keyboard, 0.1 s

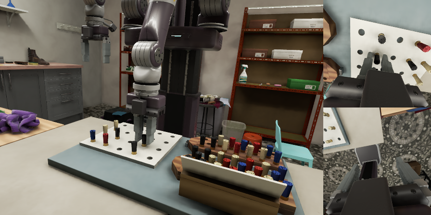R -262 21 779, 0 100 0, -91 0 42, 94. L -35 218 490, 0 100 0, -91 0 41, 25. Base. Camera 270, 2 25 97, 100 -6 0

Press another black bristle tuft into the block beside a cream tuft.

-
